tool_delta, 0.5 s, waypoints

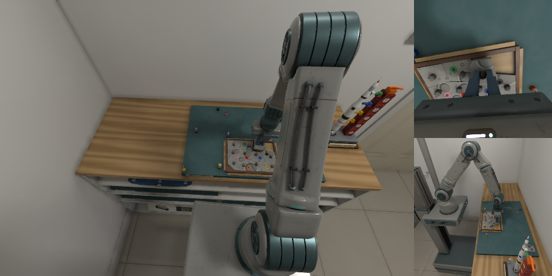R 243 689 460, -1 100 -1, 99 1 -14, 13. Base. Camera 756, 0 82 57, 100 0 0

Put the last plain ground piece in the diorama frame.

R500499504500500500487 B500500500
